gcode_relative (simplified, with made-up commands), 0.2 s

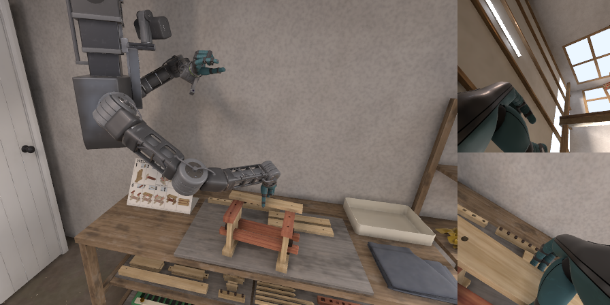R 648 -236 252, -2 0 -100, 61 79 -1, 65, tips 15 6 124, 24 87 126, 6 86 125, -10 42 58. L 391 -264 851, 69 -72 0, 64 61 -47, 22, tips 16 -21 124, 15 -72 125, 7 -43 74, -10 -40 66. Base. Camera 149 -1100 842, 31 89 -34, 95 -32 4

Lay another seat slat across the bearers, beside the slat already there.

T1 G91 G1 X-0.1 Y-0.1 Z0.3 A0.0 B0.0 C0.0 S67.2
T1 M100 (ring) 0.1 -0.6 2.7
